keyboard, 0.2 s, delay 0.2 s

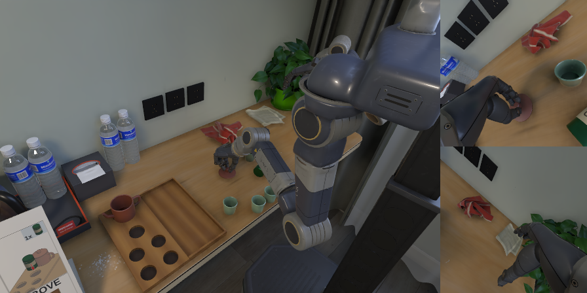R 342 489 1036, 0 100 0, -72 0 69, 96, tips 15 -12 123, 21 106 124, 4 106 125, -13 107 122, -28 104 102. L 58 689 769, 0 100 0, 72 0 -69, 9, tips 15 -32 125, 24 -55 126, 6 -56 126, -10 -40 66, -21 -39 60. Base. Camera 1472, 3 61 79, 100 -4 0

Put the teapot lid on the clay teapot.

L> r6 x9 thumb 0 -3 -1 middle 0 1 0 ring 0 0 -2 little 0 0 -1
